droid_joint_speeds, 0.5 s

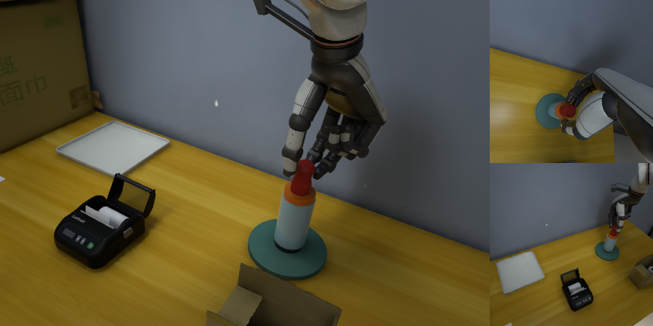R joints 2 26 81 -18 64 -15, 699 2 945, -32 2 -95, 95 -6 -32, 41, tips 21 35 176, 34 98 178, 9 98 178, -14 57 94, -30 56 85. Torso joints 426. Camera 260 -281 1262, 61 58 -54, 73 -68 10

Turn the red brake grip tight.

[0.09, 0.15, -0.23, 0.39, 0.36, -1.86, 0.70, 0.000, 0.000, 0.000, 0.000, 0.000, 0.000, 0.000, 0.000, 0.000, 0.000, 0.000, 0.000, 0.000, 0.000, 0.000, 0.000]
